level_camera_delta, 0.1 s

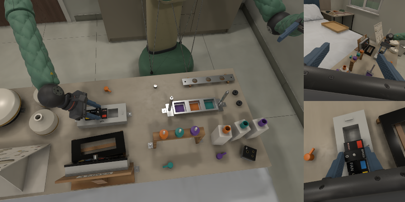R -240 773 364, 60 80 7, 12 0 -99, 47. L 424 407 390, -78 18 -60, -61 5 79, 110. Camera 835, 0 88 48, 100 0 0

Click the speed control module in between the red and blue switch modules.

R500511500500500500490 L500500500500500500500
